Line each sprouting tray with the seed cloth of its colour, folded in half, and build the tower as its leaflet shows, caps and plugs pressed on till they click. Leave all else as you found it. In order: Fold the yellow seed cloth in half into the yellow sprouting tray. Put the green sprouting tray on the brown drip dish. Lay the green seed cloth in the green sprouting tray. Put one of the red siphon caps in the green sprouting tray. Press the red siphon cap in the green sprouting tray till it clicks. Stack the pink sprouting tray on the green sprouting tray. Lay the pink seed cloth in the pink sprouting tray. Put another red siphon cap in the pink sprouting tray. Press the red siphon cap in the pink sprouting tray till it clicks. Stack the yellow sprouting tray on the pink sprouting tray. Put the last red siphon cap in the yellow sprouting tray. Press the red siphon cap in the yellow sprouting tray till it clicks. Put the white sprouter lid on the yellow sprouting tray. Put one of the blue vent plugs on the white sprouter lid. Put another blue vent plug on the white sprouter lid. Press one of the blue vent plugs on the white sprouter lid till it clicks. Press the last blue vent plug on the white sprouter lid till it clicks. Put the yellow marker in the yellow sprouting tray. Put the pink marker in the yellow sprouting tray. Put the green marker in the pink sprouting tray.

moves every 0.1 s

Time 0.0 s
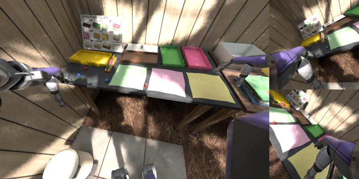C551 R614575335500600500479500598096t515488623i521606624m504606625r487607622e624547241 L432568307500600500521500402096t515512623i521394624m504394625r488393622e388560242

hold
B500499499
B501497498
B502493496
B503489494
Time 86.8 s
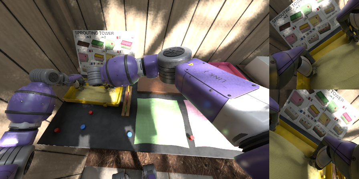C551 R460610347500600500511500599002t515530624i521545624m505548625r488547622e530542313 L415611346500600500489500401002t515457621i521442624m504439624r487443622e409582250

hold
hold
R499501501 L500501500
R498502502 L499503500501500500500
R498503502 L499504499
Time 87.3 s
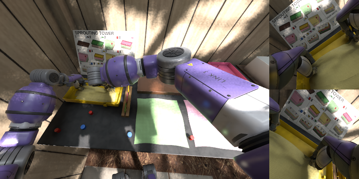C551 R459611347500600500511500599002t515530624i521545624m505548625r488547622e530543312 L415611346500600501489501401002t515457621i521442624m504439624r487443622e409582250

R498503501 L500504499501500500500
hold
L500501500
hold
hold
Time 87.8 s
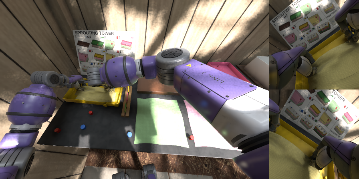C551 R459612347500600500510500599002t515530624i521545624m505548625r488547622e529543312 L415612346500600502489502401001t515457621i521442624m504439624r487443622e409583249

hold
L500501500
L500502500
hold
L500502500
hold
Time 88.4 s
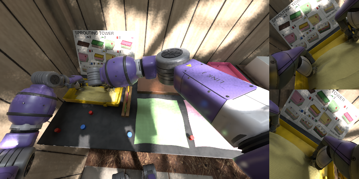C551 R459612347500600501511500599002t515530624i521545624m505548625r488547622e529543312 L415613346500600502489502401001t515457621i521442624m504439624r487443622e409583249

hold
hold
L500502500
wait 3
L500501500t500506502i500497501m500497501r500495500
Lt500517503i500489501m500490501r500487500
Lt500524503i500484501m500486501r500483500
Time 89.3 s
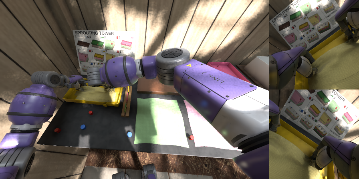C551 R459612347500600501511500599002t515530624i521545624m505548625r488547622e529543312 L415613346500600502489502401013t515463622i521436625m504433625r487435622e409583249

Lt500524503i500486501
Lt500521501r500492500
Lt500517501
Lt501514500
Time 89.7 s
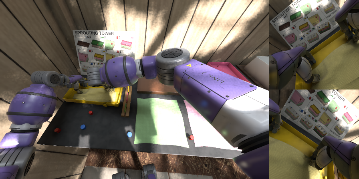C551 R459612347500600501510500599002t515530624i521545624m505548625r488547622e529543312 L415612346500600502489502401043t514483624i521425626m504425625r487424622e409583250

hold
hold
L500502499t501504501
Lt501502501
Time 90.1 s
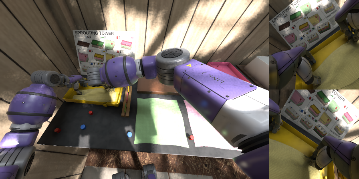C551 R459612347500600500510500599002t515530624i521545624m505548625r488547622e529543312 L415612346500600502489502401048t515488624i521425626m504425625r487424622e409583250

Lt501500501
Lt500498501
L500502500t500497501
L500501500t500496500
Lt500496500
Lt501495500
Lt501495500
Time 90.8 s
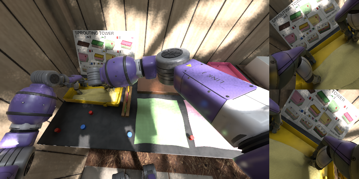C551 R459612347500600501510500599002t515530624i521545624m505548625r488547622e529543312 L415612346500600501489501401045t515485625i521425626m504425625r487424622e409583250

hold
Lt500496499
hold
hold
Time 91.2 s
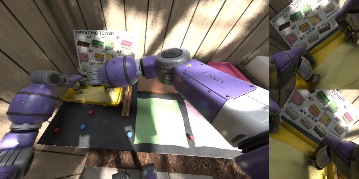C551 R459612347500600501510500599002t515530624i521545624m505548625r488547622e529543312 L415612346500600502489502401041t515481624i521425626m504425625r487424622e409583250

hold
L500500500501500500500
R500501501 L500500501502500500500
L499501503503500500500
R499502501 L500501503503500500500
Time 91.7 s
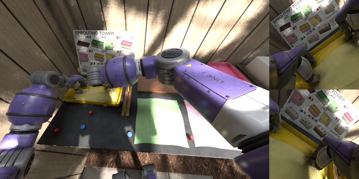C551 R459612347500600501511500599002t515530624i521545624m505548625r488547622e529543312 L415612346500600504489504401041t515480624i521425626m504425625r487424622e409583249

L500501503503500499500t500501500
R499502501 L500501503503500499500
L500501503503500500500
R500502500499500500500 L500501503503500500500
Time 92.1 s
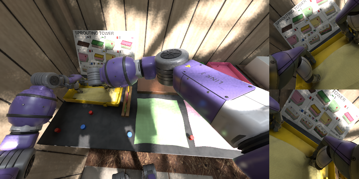C551 R458612348500600501511500599002t515530624i521545624m505548625r488547622e528544312 L415612348500600508489508401042t515482624i521425626m504425625r487424622e410584248

R500502500 L500501503503500500500
R499502501 L500501504503500500500
L500501504503500499500
L500501503503500499500t500499501
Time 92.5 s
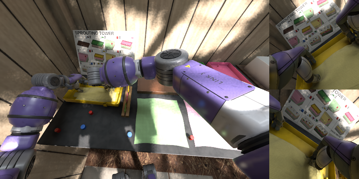C551 R458612348500600500510500599001t515530624i521545624m505548625r488547622e528544312 L415612349500599512489512401042t515482624i521425626m504425625r487424622e410584248

R499502501 L500501503503500500500
L500501503503500500500
L500502503503500500500
L500502504504500499500
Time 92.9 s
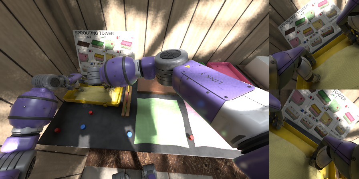C551 R458612348500600500510500599001t515530624i521545624m505548625r488547622e528544312 L415611350501599516490516402041t515481625i521425626m504425625r487424622e410585247

R499502501 L500501504503500499500t501500500
L500501503503500500500
L500501503503500500500t501501500
R499501500
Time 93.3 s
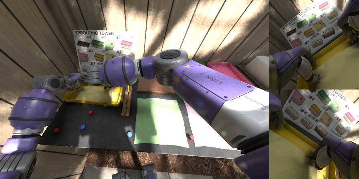C551 R458612348500600500510500599001t515530624i521545624m505547625r488547622e528544312 L415611352501598521490521403041t515481625i521425626m504425625r487424622e411585247

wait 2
Lt500500499
L500500500
L500498501
L500496501
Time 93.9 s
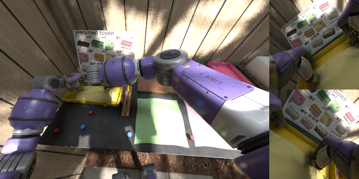C551 R458612348500600500510500599001t515530624i521545624m505548625r488547622e528544312 L415610352501598521490521403042t515482624i521425626m504425625r487424622e411585246

L501494501
L500494500
L500496500t500500501
hold
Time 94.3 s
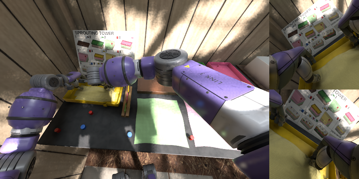C551 R458612348500600500510500599001t515530624i521545624m505548625r488547622e528544312 L415609352501598521490521403042t515482624i521425626m504425625r487424622e410585247

hold
hold
L498500500500502501500t500502500i500498500m500498500r500498500
L496500500500505501500t500508500i500492500m500492500r500492500
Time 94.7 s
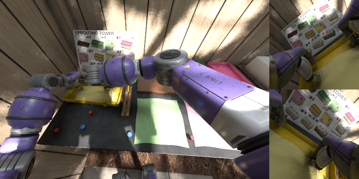C551 R458612348500600500510500599001t515530624i521545624m505548625r488547622e528544312 L415608352501598521487521403044t515483625i521424626m504424625r487423622e410585247

L495501500500507501500t500513500i500487500m500487500r500487500
L495501500500507501500t500512500i500488500m500488500
L495501500500507501500
L495500500499507502500
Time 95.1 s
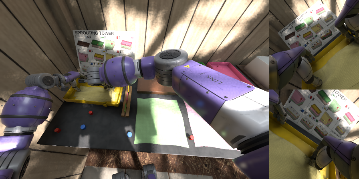C551 R458612348500600500510500599001t515530624i521545624m505548625r488547622e528544312 L413609352502598521478521405068t515495625i521411626m504411625r487411622e407582247

L495500500499506502500
L495500500500507501500
L496501500500507501500
L495501500500507501500
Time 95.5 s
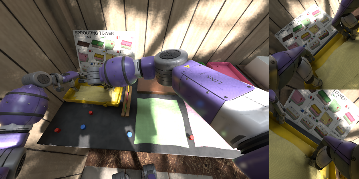C551 R458612348500600500510500599001t515530624i521545624m505548625r488547622e528544312 L411609352501598520468520407070t515496625i521411626m504410625r487411622e405580248

L495501500499507502500
L496501499499506502500
L498500500
L499500500500501500500
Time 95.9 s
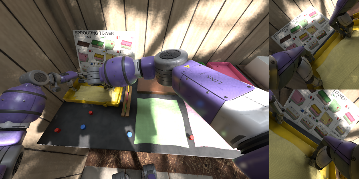C551 R458612348500600500510500599001t515530624i521545624m505548625r488547622e528544312 L409609352501598519460518410070t515496625i521411626m504410625r487411622e404578250

hold
hold
L502501498
L504501496
L504501495
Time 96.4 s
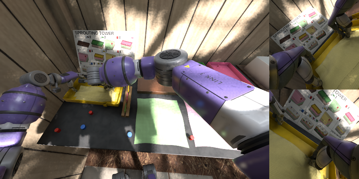C551 R458612348500600500510500599001t515530624i521545624m505548625r488547622e528544312 L410609351501598520460518410070t515496625i521411626m504410625r487411622e404579249

L504502496
L503503498
L501504499
L500505500
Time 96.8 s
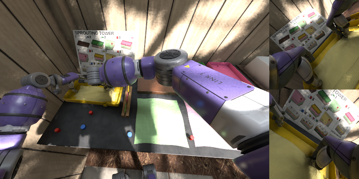C551 R458612348500600500510500599001t515530624i521545624m505548625r488547622e528544312 L411610349501598520460518410070t515496625i521411626m504410625r487411622e404580247

L500505500
hold
L500503500499501500500
R499502500500500499500
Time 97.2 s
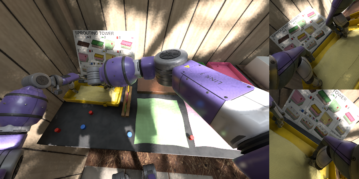C551 R458612348500600500511500599001t515530624i521545624m505548625r488547622e528544312 L411611350501598519459518410070t515496625i521411626m504410625r487411622e404580248

hold
R500501500 Lt500500499
hold
hold
hold
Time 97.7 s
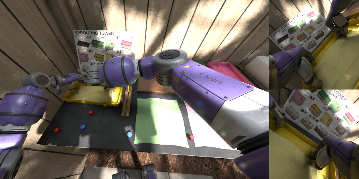C551 R458612348501600500511500599001t515530624i521545624m505548625r488547622e527544312 L411611350501598519459517410070t515496624i521411626m504410625r487411622e404579248

hold
hold
Lt500500501
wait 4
L500502499
L500502498
L500502497
L500502497
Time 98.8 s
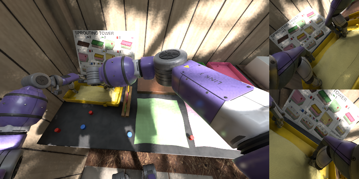C551 R458612348501600500511500599001t515530624i521545624m505548625r488547622e527544312 L411611349501598519459517410069t514495625i521411626m504410625r487411622e404580247

L500502497
L500502496
L500502496t501502500
L500503496t502502500
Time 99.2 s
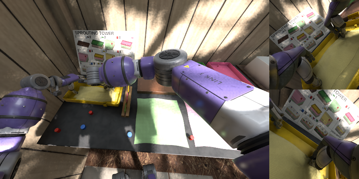C551 R458612348501600500511500599001t515530624i521545624m505548625r488547622e527544312 L411611347501598519459518411069t514495625i521411626m504410625r487411622e404580246

L500503497
L500503497
L500503496
L500503496t502503499
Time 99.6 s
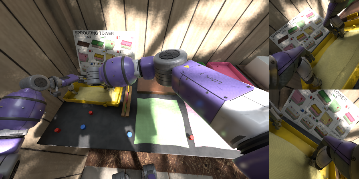C551 R458612348501600500511500599001t515530624i521545624m505548625r488547622e527544312 L412611346501598519459518411069t514495625i521411626m504410625r487411622e403580244

L500503496
L500503496
L500502496t502503500
L500502497
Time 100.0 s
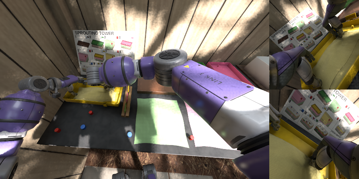C551 R458612348501600500511500599001t515530624i521545624m505548625r488547622e527544312 L412611345501598519459517410070t515496624i521411626m504410625r487411622e403581243

L500502497
hold
hold
hold
L499502500
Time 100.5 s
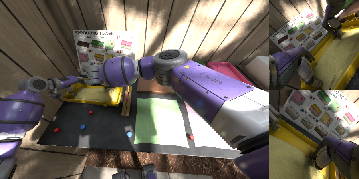C551 R458612348501600500511500599001t515530624i521545624m505548625r488547622e527544312 L412611344501598519459518411071t515496624i521411626m504410625r487411622e403581242

R500502501 L499502502502499500500t502501501
L499502503503499499500
R500501501 L500502503502499499500
L500502504502499499500t500499500
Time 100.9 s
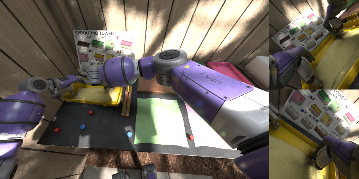C551 R458612349501600500511500599001t515530624i521545624m505548625r488547622e527544312 L412610345501598521460520410073t517499625i521411626m504410625r487411622e403581242

R500501502 L500502504503499499500t499497500
R500501502 L500502504504499499500
R500502502 L500501504t499497500
L500501504503500500500t500497500
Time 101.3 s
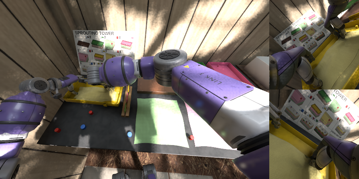C551 R458612349501600500511500599002t515530624i521545624m505548625r488547622e527544312 L412610347502597525461524411071t515497624i521411626m504410625r487411622e404582242

R500501502 L500501504503499500500
L500501504503499499500t500498500
R500501502500500501500 L499501504503499499500
L499500504503499499500
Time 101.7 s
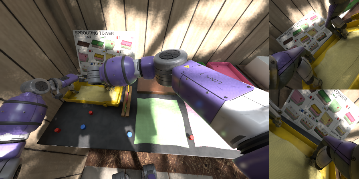C551 R458612350500600500510500599001t515530624i521545624m505548625r488547622e527544312 L412610349502596529463528411069t515495624i521411626m504410625r487411622e405583242

R500501502 L500500504503499500500
L500501504503499500500
R500502501 L500501504503500499500
R500502501 L500500504503500499500t499500500
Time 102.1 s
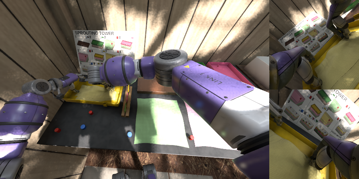C551 R458612350500600500510500599001t515530624i521545624m505547625r488547622e527544312 L411609350502594533464532412069t515495624i521411626m504410625r487411622e405583242

R500501502 L500500504503499499500t500501500
L500501504
R500501502 L500500504502499500500
L500500504503499500500
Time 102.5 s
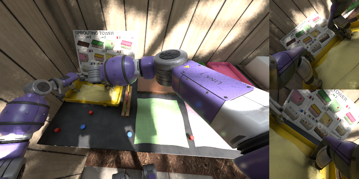C551 R458612351500600500510500599001t515530624i521545624m505548625r488547622e527544312 L412609352502593536465534413070t515495624i521411626m504410625r487411622e406584242

R500502501 L500500504503499500500
R500501501 L500501504503499499500t500501500
R500501502 L500500504503499499500
L500500503
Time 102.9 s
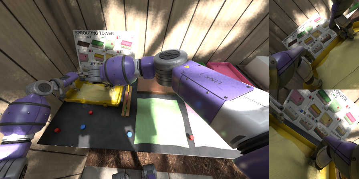C551 R458612351500600500510500599001t515530624i521545624m505547625r488547622e527544312 L412609354502592540467538414070t515496624i521411626m504410625r487411622e407585242

L500501502501500500500
L500501501501500500500
hold
hold
L500497501
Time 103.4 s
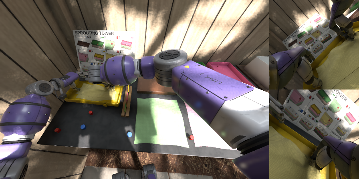C551 R458612351500600500510500599001t515530624i521545624m505547625r488547622e527544312 L412608354502591541467539414070t515496624i521411626m504410625r487411622e407585242

L500493501
L499491501
L499491500
L500495500
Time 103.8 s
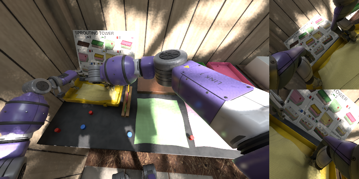C551 R458612351500600500510500599001t515530624i521545624m505547625r488547622e527544312 L411605354502591541467539414070t515496624i521411626m504410625r487411622e407584243

L500498500
hold
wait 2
L499502498499501500500
L498503495497501501500
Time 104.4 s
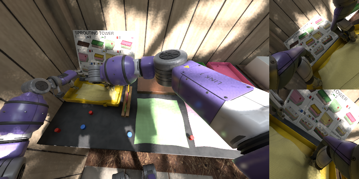C551 R458612351500600500510500599001t515530624i521545624m505547625r488547622e527544312 L411605354503591540466539414070t515496624i521411626m504410625r487411622e406584242

L498503494496501501500
L498503495495501501500
L498504495496501500500
L498504494496501500500
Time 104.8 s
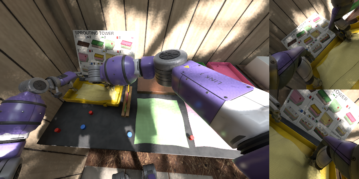C551 R458612351500600500510500599001t515530624i521545624m505547625r488547622e527544311 L410607351502594534465532412071t515496624i521411626m504410625r487411622e405583242

L497504494496502501500
L498503495496502501500
L498504497
L499505499499500500500
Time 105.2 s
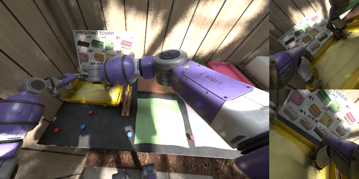C551 R458612351500600500510500599001t515530624i521545624m505547625r488547622e527544312 L409608349502596530463528412071t515496624i521411626m504410625r487411622e403582242

L500506500
L501505501
hold
hold
Lt501499500
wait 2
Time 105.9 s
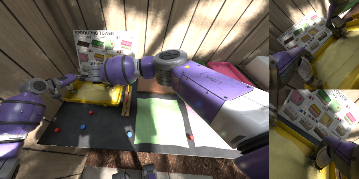C551 R458612351500600500510500599001t515530624i521545624m505547625r488547622e527544312 L410610349502596529463528411070t515496624i521411626m504410625r487411622e404582242

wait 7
L500502500
L500502499499500500500
L500502498t501501501
L501502497499500500500
L501502497498500500500
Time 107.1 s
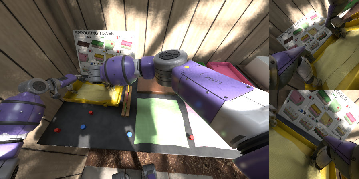C551 R458612351500600500510500599001t515530624i521545624m505547625r488547622e527544312 L410610348501596528463526411068t514494625i521411626m504410625r487411622e404582242

L501503497t502503500
L500502497499500500500
L500503497499500500500
L501503498499500500500t502503499
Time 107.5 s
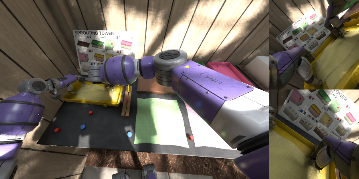C551 R458612351500600500510500599001t515530624i521545624m505547625r488547622e527544312 L410610347501597526462524411069t515495625i521411626m504410625r487411622e403582241

L501503497498500500500
L501503497498500499500t501504499
L501502497
L501502497499500500500
